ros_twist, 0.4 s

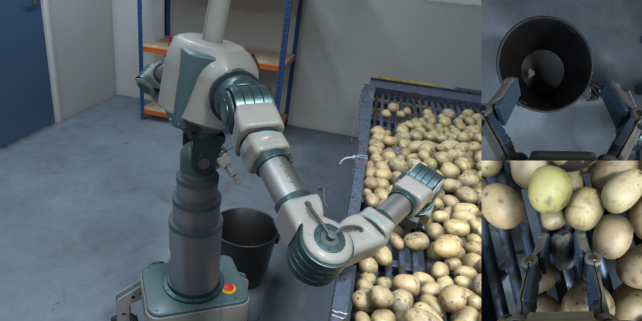R 471 -336 780, 40 41 -82, 68 -73 -4, 29. L 272 455 507, 55 -18 -82, -3 -98 19, 96. Base. Camera -243 -1059 1363, 30 85 -43, 95 -30 7

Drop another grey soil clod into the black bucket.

right_twist: {linear: {x: 0.001, y: 0.000, z: 0.166}, angular: {x: 0.02, y: -0.02, z: -0.05}}
right_gripper: {position: 0.000}
left_twist: {linear: {x: 0.000, y: 0.000, z: 0.000}, angular: {x: 0.00, y: 0.00, z: 0.00}}
left_gripper: {position: 0.096}
cmd_vel: {linear: {x: 0.000, y: 0.000}, angular: {z: 0.000}}
